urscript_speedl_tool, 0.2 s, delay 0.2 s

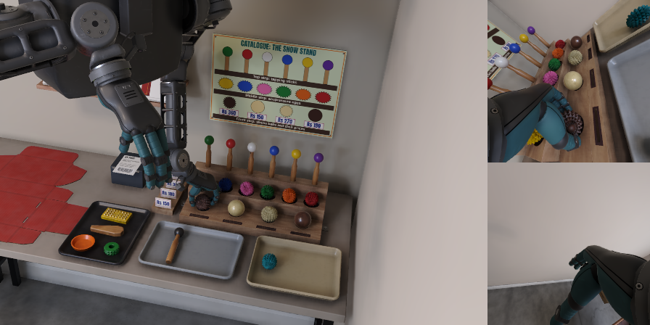R -132 503 791, 0 100 0, 68 0 -73, 96, tips 15 -12 123, 21 106 124, 4 106 125, -13 107 122. L -60 1114 1522, -7 98 20, -95 0 -31, 50, tips 15 -13 124, 21 -77 126, 4 -78 126, -10 -40 66. Base. Camera 1170, 4 53 85, 100 -7 0

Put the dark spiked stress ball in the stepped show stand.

speedl(in_tool([0.000, 0.000, 0.000, 0.00, 0.00, 0.00]), a=5) # right
rq_move(0) # right
set_thumb([0.000, 0.000, 0.000]) # right
set_index([0.000, 0.000, 0.000]) # right
set_middle([0.000, 0.000, 0.000]) # right
set_ring([0.000, 0.000, 0.000]) # right
speedl(in_tool([0.000, 0.000, 0.000, 0.00, 0.00, 0.00]), a=5) # left
rq_move(166) # left
set_thumb([0.001, 0.020, 0.001]) # left
set_index([0.002, -0.004, 0.002]) # left
set_middle([-0.001, -0.009, 0.002]) # left
set_ring([0.000, 0.000, 0.000]) # left
set_base([0.000, 0.000, 0.00])
